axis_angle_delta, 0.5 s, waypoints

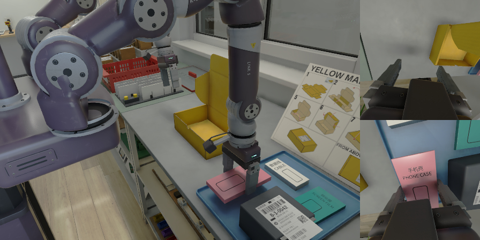R 397 -281 837, 0 0 -100, -8 -100 0, 83. L 501 234 942, -2 -24 -97, -11 -97 24, 94. Base. Camera -6 -657 1323, 46 75 -48, 84 -55 -6

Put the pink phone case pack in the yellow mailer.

right position: 0.2 2.9 8.4; rotation: 0.01 0.01 1.00 13.9; gripper: 7.6
left position: 0.0 0.0 0.0
base: 0.0 0.0 0.0
